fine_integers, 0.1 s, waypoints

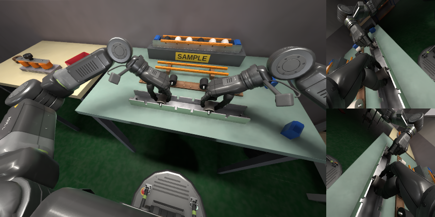R 442 -84 40, -1 9 -100, -1 100 9, 20, tips 16 23 124, 16 70 125, 6 45 63, -10 43 56, -22 42 50. L 441 107 38, -1 -10 -99, 1 99 -10, 20, tips 16 -23 124, 15 -70 125, 6 -46 63, -10 -43 56, -22 -42 51. Base. Camera 163 19 387, 55 17 -82, 23 -97 -4
44248,-8400,3990,102,-31303,-1440,1952,1560,2311,12449,1592,6977,12545,628,4548,6256,-1012,4350,5559,-2212,4193,5045,44124,10655,3827,-169,-31283,1572,1975,1578,-2303,12437,1531,-7005,12525,646,-4551,6284,-999,-4266,5588,-2193,-4232,5068,0,0,0

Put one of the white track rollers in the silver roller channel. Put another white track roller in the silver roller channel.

44252,-8400,3468,114,-31303,-1437,481,1761,4031,12043,1773,5303,12119,630,4557,6258,-1024,4372,5546,-2173,4195,5037,44154,10603,3380,-167,-31276,1579,495,1623,-3995,11967,1736,-5332,12111,649,-4470,6349,-1012,-4293,5581,-2157,-4232,5058,9,-1,1
